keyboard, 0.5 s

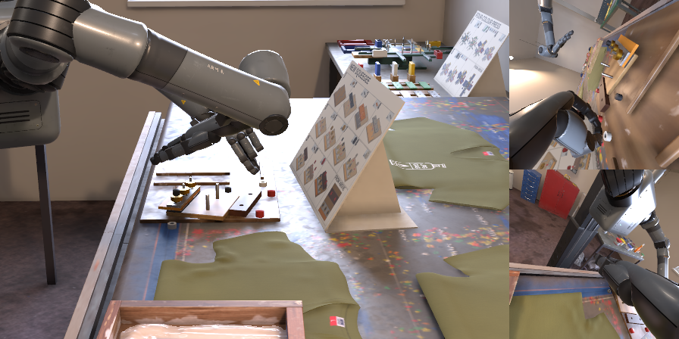R -86 466 1327, -3 100 3, -79 -5 62, 28, tips 58 103 74, 33 143 96, 6 153 101, -22 145 97. L -2 605 1838, 52 83 -20, 0 24 97, 1, tips 16 -35 123, 25 -59 124, 6 -45 63, -13 -42 57. Base. Camera 657, 0 32 95, 100 0 0

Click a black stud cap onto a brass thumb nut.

L> a18 f11 w13 k1 e2 l12 x1
